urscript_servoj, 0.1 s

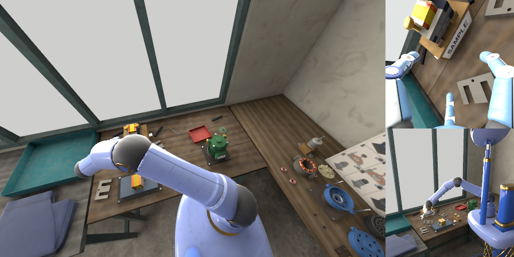R joints -65 56 10 77 -67 56 -73, 419 517 83, 69 -5 -72, -72 -15 -68, 127, tips 0 -72 146, 62 36 147, -62 36 146. Torso joints 538. Base. Camera 15 143 755, 61 -7 -79, -11 -99 0
servoj([-1.1260, 0.9811, 0.1750, 1.3446, -1.1689, 0.9778, -1.2784])
rq_move(27)
set_thumb([0.000, -0.072, 0.146])
set_index([0.062, 0.036, 0.147])
set_middle([-0.062, 0.036, 0.146])
set_torso([0.538])
set_base([0.000, 0.000, 0.0000])

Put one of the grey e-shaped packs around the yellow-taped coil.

servoj([-1.1232, 0.9732, 0.1693, 1.3448, -1.1328, 0.9629, -1.1332])
set_index([0.062, 0.036, 0.146])
set_middle([-0.061, 0.037, 0.146])
